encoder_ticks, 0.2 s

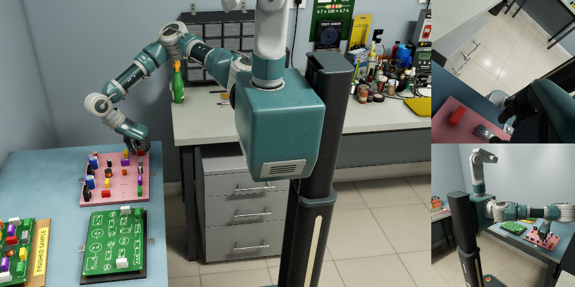R joints 97 63 -121 97 -70 97 30, 383 -337 55, 0 0 -100, -100 1 0, 10, tips 15 29 124, 15 65 125, 7 43 75, -10 40 66, -21 39 60. Torso joints 668. Base. Camera 295 856 885, -12 -82 -56, -99 14 0
3150,2763,674,3147,1248,3149,2390,10,15,29,124,15,65,125,7,43,75,-10,40,66,-21,39,60,668,0,0,2048

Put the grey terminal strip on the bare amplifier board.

3130,2760,669,3134,1236,3133,2380,10,15,29,124,15,65,125,7,43,75,-9,40,66,-21,40,60,668,0,0,2048
